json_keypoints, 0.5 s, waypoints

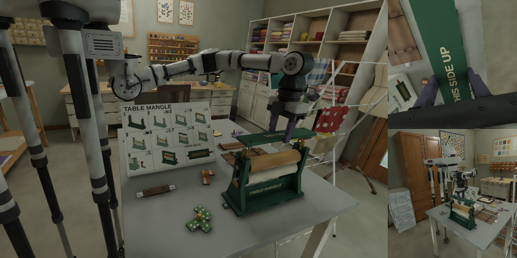R 690 -356 258, 0 0 -100, 1 -100 0, 54. Base. Camera 211 -761 500, 36 85 -39, 93 -37 6
{"arm": {"points": [690.3, -355.5, 377.5, 690.0, -319.0, 257.4, 690.3, -392.6, 257.6]}, "base": [0.0, 0.0, 0.000]}

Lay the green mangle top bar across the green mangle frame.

{"arm": {"points": [690.2, -355.4, 375.5, 690.0, -323.9, 255.4, 690.3, -387.6, 255.6]}, "base": [-0.1, -0.2, 0.000]}
